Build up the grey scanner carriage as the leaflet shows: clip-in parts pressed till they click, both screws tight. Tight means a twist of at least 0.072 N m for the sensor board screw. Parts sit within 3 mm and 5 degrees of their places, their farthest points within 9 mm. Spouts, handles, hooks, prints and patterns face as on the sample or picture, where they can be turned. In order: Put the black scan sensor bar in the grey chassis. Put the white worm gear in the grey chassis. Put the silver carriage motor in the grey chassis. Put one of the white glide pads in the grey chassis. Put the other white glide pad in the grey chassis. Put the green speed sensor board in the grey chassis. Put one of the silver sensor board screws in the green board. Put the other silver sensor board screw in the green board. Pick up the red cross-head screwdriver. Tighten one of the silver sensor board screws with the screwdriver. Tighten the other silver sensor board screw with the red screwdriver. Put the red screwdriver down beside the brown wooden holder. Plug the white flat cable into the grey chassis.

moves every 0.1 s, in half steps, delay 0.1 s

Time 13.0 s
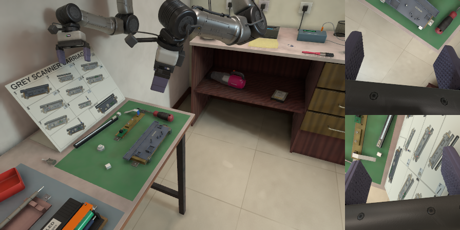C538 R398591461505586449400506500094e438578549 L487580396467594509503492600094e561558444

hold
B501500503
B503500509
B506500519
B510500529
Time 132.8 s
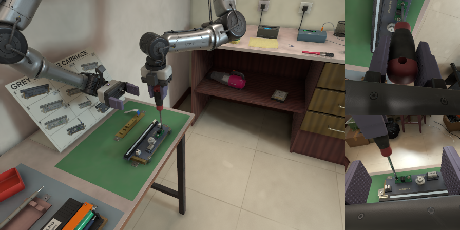C538 R458611421590509457457500410093e384547395 L483610421501600500589499454033e552564465

L498504502500614500500
L498502502500614500500
L498504502500616500500
L500504502500616500500
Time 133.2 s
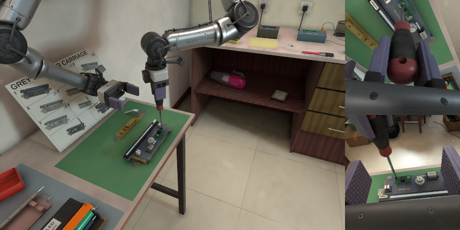C538 R458611421590509457457500410093e384547395 L483610421500600500525500403033e557555454

L500504502500616500500
L500504502500616500500
L498504502500616500500
L498504502500616500500
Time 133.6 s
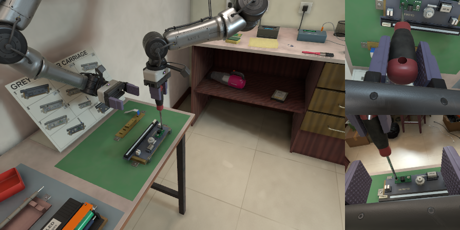C538 R458611421590509457457500410093e384547395 L484610421500600500444499417033e560545444

L498504502500616500500
L500504500500616500500
L498504500500616500500
L498504500500616500500
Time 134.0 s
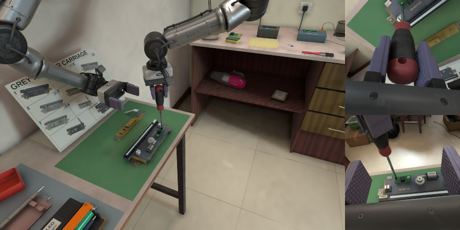C538 R458611421590509457457500410093e384547395 L484610421499600500401499487033e559534436

L498504502500616498500e485474480
L498504502500616500500
L498504502500616500500e483472480
L498504500500614500500
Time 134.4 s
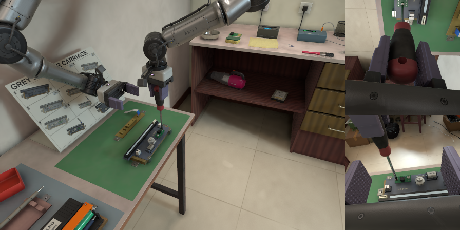C538 R457611421590509457457500410093e384547395 L484610421499600500424499565033e556526430

L498504500500596498500e482478484
L498504500500576498500e477472481
L498504502500544500500
hold
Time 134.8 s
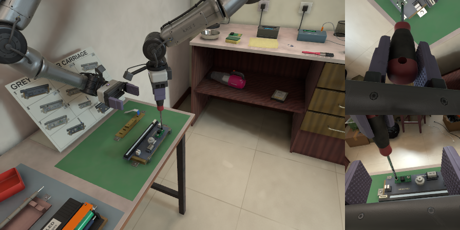C538 R458611421590509457457500410093e384547395 L484610421499600501484499599033e553520426

L498504502498502498500
hold
hold
L500492500
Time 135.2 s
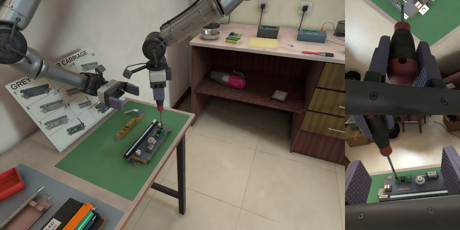C538 R458611421590509457457500410093e384547395 L484610421500600500492500600033e552518425

L498484500500494500500
L498484500500472500500e516520514
L498492498500446500500e523540525
L500500502500418500500e524548529
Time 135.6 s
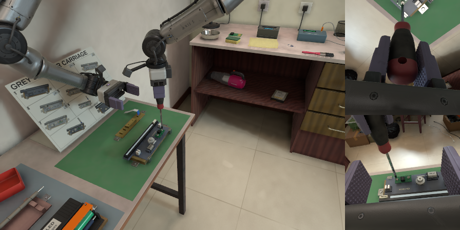C538 R458611421590509457457500410093e384547395 L484608421500600500484500599033e553519426

L500500500500400500500
L500498500500394500500
L500500500500392500500
L500500502500390500500
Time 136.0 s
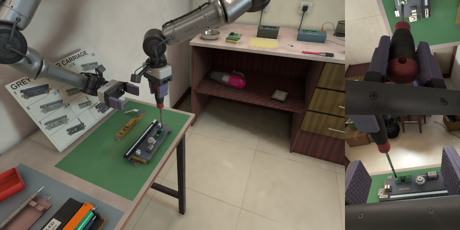C538 R458611421590509457457500410093e384547395 L484607421500600500426500567033e558529432

L500500502500390500500
L500500502500390500500
L498500502500390500500
L498500502500390500500
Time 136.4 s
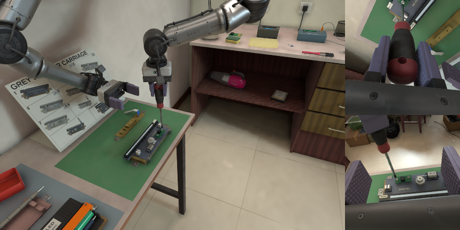C538 R458611421590509457457500410093e384547395 L484607421500600500400500494033e560539439

L498500500500392500500
L500500500500390500500
L500500500500390500500
L498500500500390500500
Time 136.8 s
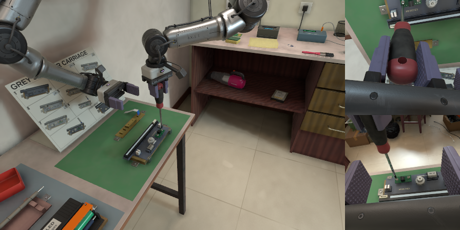C538 R458611421590509457457500410093e384547395 L484608421500600500435500424033e560549448

L498500500500394500500e485538538
L498500500500408500500
L500500500500428500500
L500504500500458500500
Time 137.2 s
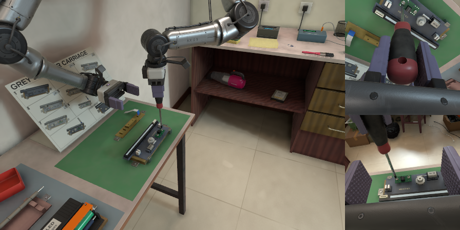C538 R458611421590509457457500410093e384547395 L483608422500600500504500400033e557557457

L500510500
L500512498
L498512500
hold
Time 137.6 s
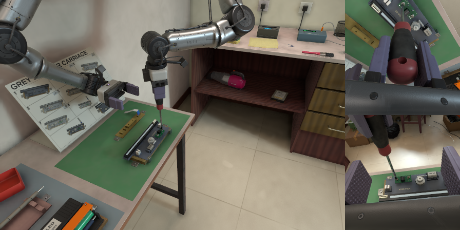C538 R458611421590509457457500410093e384547395 L484609421500600500523500403033e555560460

hold
hold
L500504502500526502500
L500504502500552502500
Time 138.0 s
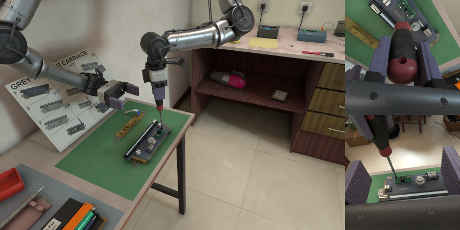C538 R458611421590509457457500410093e384547395 L483610421501600499522499403033e555560460

L500506502500578502500
L498506502500594500500
L498506502500602500500
L500506502500598500500
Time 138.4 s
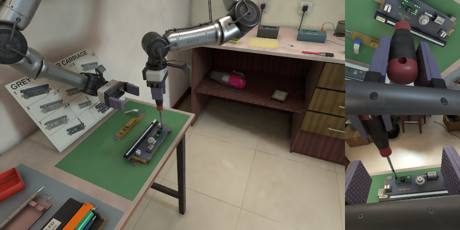C538 R458611421590509457457500410093e384547395 L484610421500600499472499404033e558554453

L500506502500572500500
L500506502500544500500
L500506502500530500500
L500500500500496500500
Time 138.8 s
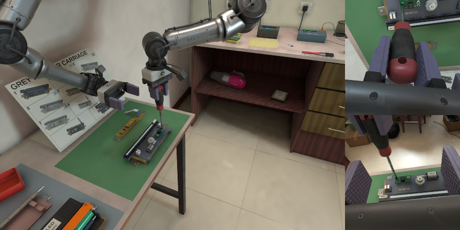C538 R458611421590509457457500410093e384547395 L484610421500600499429500430033e560548447

hold
hold
L500500500
hold
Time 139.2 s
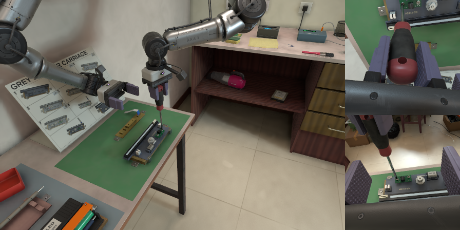C538 R458611422590509457457500410093e384547395 L484610421500600499430500428033e560548447

hold
L500498500
L500496500500498500500
L500488500
L500480500500494500500
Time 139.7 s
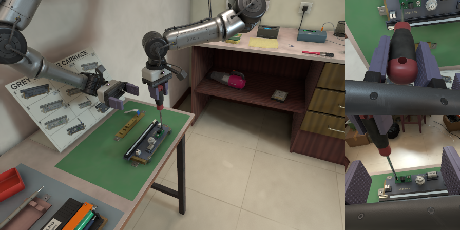C538 R458611421590509457457500410093e384547395 L484609421500600499431500428033e560548447

L500480498500472500500
L500486498500446500500
L496494497500418500500
L495496495500398500500
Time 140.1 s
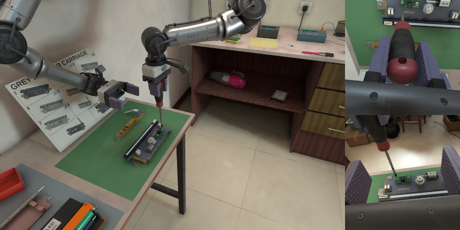C538 R458611421590509457457500410093e384547395 L484606421500600499452499412033e560549449

L495498493500390500500
L495498491500388500500
L494498489500388500500
L492498487500388500500
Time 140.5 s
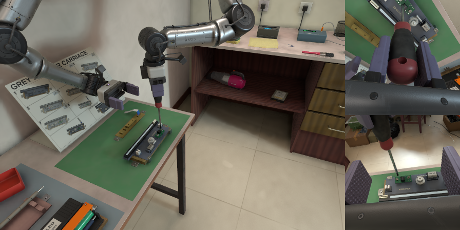C538 R458611421590509457457500410093e384547395 L482605419501600500530500405033e555559457

L492498487500388500500
L492500487498388500500
L492502487498388500500
L494502487500390500500
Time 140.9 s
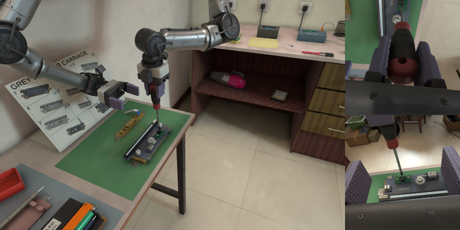C538 R458611421590509457457500410093e384547395 L481605417501600500590500457033e545567467

L494502487500388500500e444522536
L494502489500390500500e444518534
L497504490500388500500e440516536
L497504492500392500500e442512534
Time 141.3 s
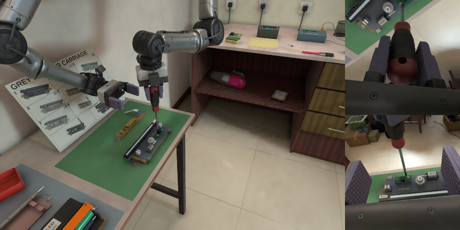C538 R458611421590509457457500410093e384547395 L480606414500600501593500536033e533571475

L497502494498406500500e470504516
L497500496498428500500e500498498
L501500496500460500500
L500500498500486500500
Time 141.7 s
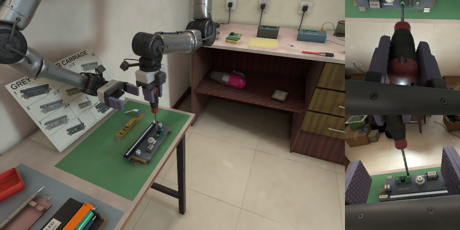C538 R458611421590509457457500410093e384547395 L479607413500600500555500584033e526573479

hold
L500498502500500500500
hold
hold
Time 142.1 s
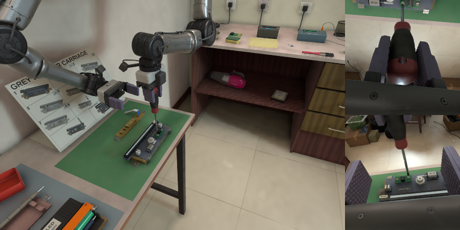C538 R458611421590509457457500410093e384547395 L480607413500600500553500585033e526573479

L500502500
L500506500
L500510500
L500512500e506500497
L500512500500504500500
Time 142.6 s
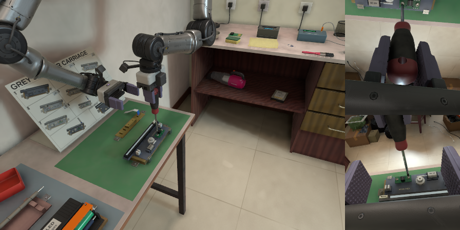C538 R458611421590509457457500410093e384547395 L480608413500600500553500585033e526573479

L500506500500528500500
L498504500500558500500
L500504500500588500500
L500504502500606500500e557480456
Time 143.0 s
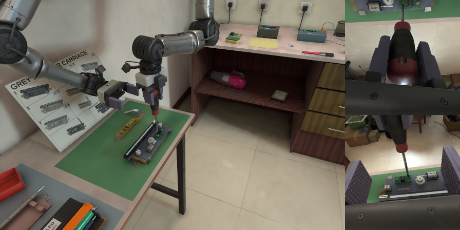C538 R458611421590509457457500410093e384547395 L479609413500600500569500573033e530572476

L500504502500616500500
L500504502500620500500
L500504502500620500500
L500504502500618500500
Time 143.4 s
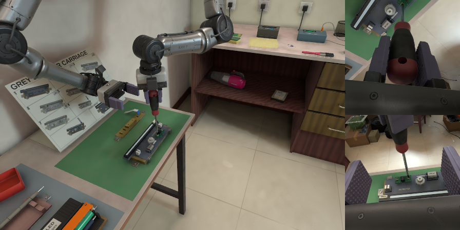C538 R458611421590509457457500410093e384547395 L479609413500600500600500501033e541567467

L500504502500618500500
L500504502500620500500e538458449
L500504502500620500500
L500504502500620500500
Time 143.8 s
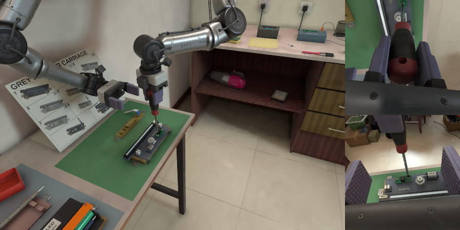C538 R458611421590509457457500410093e384547395 L480609413500600500566500425033e549559456

L500504502500618500500
L500504502500618500500
L500504502500618500500
L500504502500620500500
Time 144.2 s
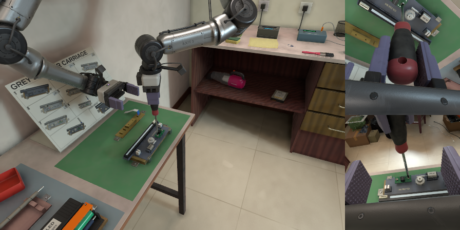C538 R458611421590509457457500410093e384547395 L480609413500600500487500401033e553550447

L500504502500620500500e504448457
L500504502500620500500
L500504502500618500500
L500504502498618500500
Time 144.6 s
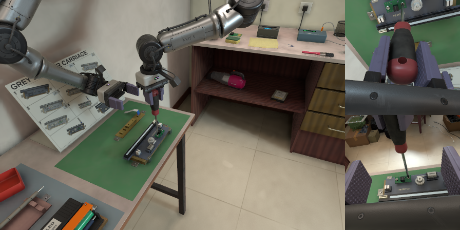C538 R458611421590509457457500410093e384547395 L480609413500600500417500445033e554540438

L500504502498618500500
L498504500500620500500
L498504500500620500500e489474479
L498504500500620500500e492482487
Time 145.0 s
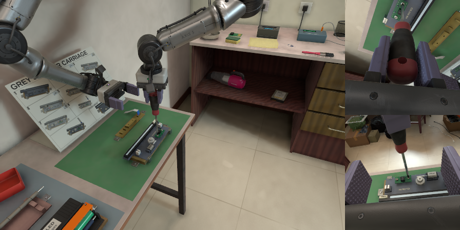C538 R458611421590509457457500410093e384547395 L480609413499600500404499527033e553530431

L500504502498618500500
L500504502500614500500
L500504500500590500500
L496504503500564500500e459430461
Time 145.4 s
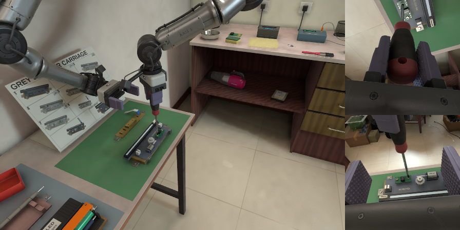C538 R458611421590509457457500410093e384547395 L480609413500600500456499590033e550525427

L499504504498542500500e429392447
L500504502498524500500e441420463
hold
L500504502500500500500
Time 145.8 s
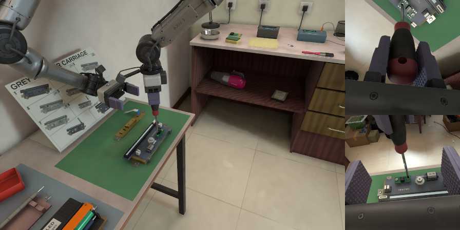C538 R457611421590509457457500410093e384547395 L480609413500600500489500599033e540509420

hold
hold
L500494502
L500484502500496500500e510500501
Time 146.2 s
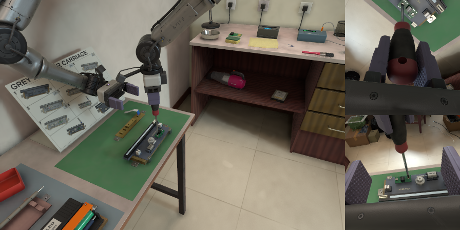C538 R458611421590509457457500410093e384547395 L480609413499600500489500599033e540508420

L500484500500472500500e536528513
L498492500500442500500e553570531
L500498500500414500500e559600549
L502500500500396500500
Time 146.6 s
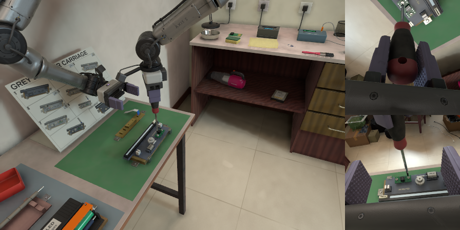C538 R458611421590509457457500410093e384547395 L480607413500600500469500595033e546514422

L502502500500386500500e527562537
L500500498500384500500
L500500502500384500500
L500500502500384500500
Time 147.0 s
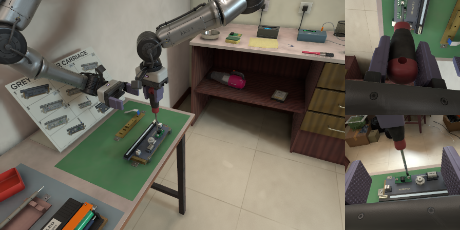C538 R458611421590509457457500410093e384547395 L480607413500600500410500544033e553529431

L498500500500384500500
L500500500500384500500
L500498500498386500500
L500500502500384500500
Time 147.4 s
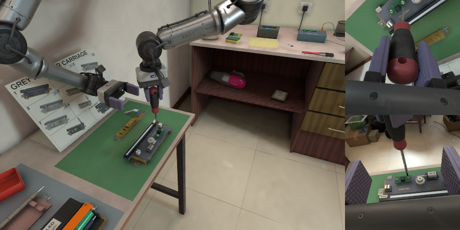C538 R458611421590509457457500410093e384547395 L480607413500600500407500462033e555539437

L498500502500384500500
L498500500500384500500
L498500500500384500500
L498500500500384500500e485540540
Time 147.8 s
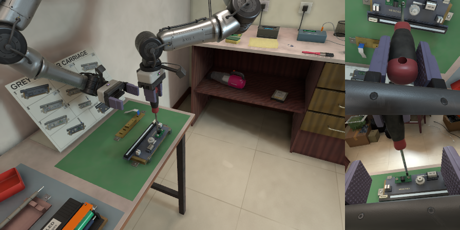C538 R458611421590509457457500410093e384547395 L480607413500600500467500406033e554549446

L500500500500384500500e485534536
L500500500500386500500
L500500500500384500500
L498500500498384500500
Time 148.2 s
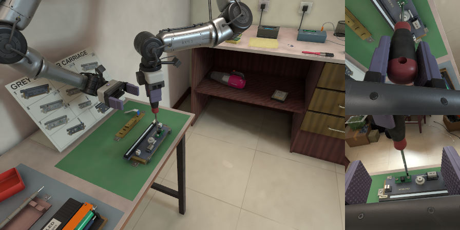C538 R458611421590509457457500410093e384547395 L480607413500600500549500413033e550557454

L498500500498384500500
L498498500500384500500e464536545
L498498500500386500500
L500498498500386500500
